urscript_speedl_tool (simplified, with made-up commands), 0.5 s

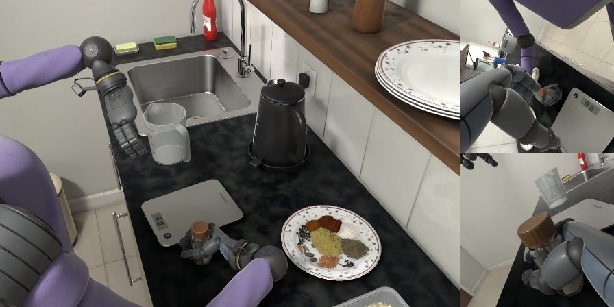R -105 769 666, -94 34 -7, -8 -1 100, 10, tips 17 19 105, 26 45 106, 7 45 106. L -217 572 804, 36 93 9, -26 0 97, 70, tips 17 2 106, 26 -83 107, 7 -83 107. Camera 810, -1 61 80, 100 1 0

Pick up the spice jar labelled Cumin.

right: speedl(in_tool([0.000, 0.000, 0.000, 0.00, 0.00, 0.00]), a=5)
right: rq_move(255)
right: set_thumb([0.003, 0.037, -0.013])
right: set_index([0.000, -0.029, -0.016])
right: set_middle([0.000, -0.020, -0.009])
left: speedl(in_tool([0.000, 0.000, 0.000, 0.00, 0.00, 0.00]), a=5)
left: rq_move(39)
left: set_thumb([0.000, 0.000, 0.000])
left: set_index([0.000, 0.000, 0.000])
left: set_middle([0.000, 0.000, 0.000])
